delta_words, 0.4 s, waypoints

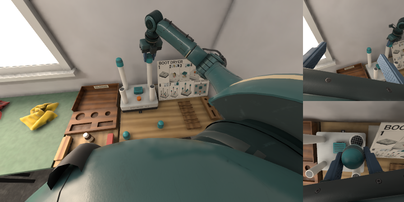R -14 311 592, -12 95 30, 93 0 37, 42. L -329 0 183, 6 18 98, 92 38 -13, 110. Base. Head -32 50. Camera 1417, 0 77 64, 100 0 0

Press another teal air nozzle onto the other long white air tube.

R right 3 down 5 away 10 cw 1 close 9 L right 0 B500500500
